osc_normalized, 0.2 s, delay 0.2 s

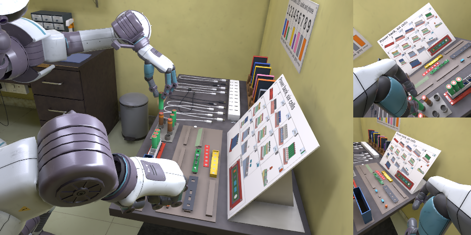R 755 -355 169, -17 25 -95, 85 52 -1, 11, tips 24 36 133, 26 80 135, 9 54 92. L 652 149 167, 4 0 -100, -100 9 -4, 8, tips 22 -43 153, 30 -72 154, 5 -72 154. Base. Camera 855 -712 578, -14 86 -50, 98 18 4

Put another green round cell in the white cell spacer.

[0.000, 0.000, 0.000, 0.000, 0.000, 0.000, 0.82, 0.000, 0.000, 0.000, 0.000, 0.000, 0.000, 0.000, 0.000, 0.000, 0.023, -0.296, 0.025, 0.004, 0.005, -0.116, 1.00, 0.000, 0.000, 0.000, 0.000, 0.000, 0.000, 0.000, 0.000, 0.000, 0.000, 0.000, 0.000]
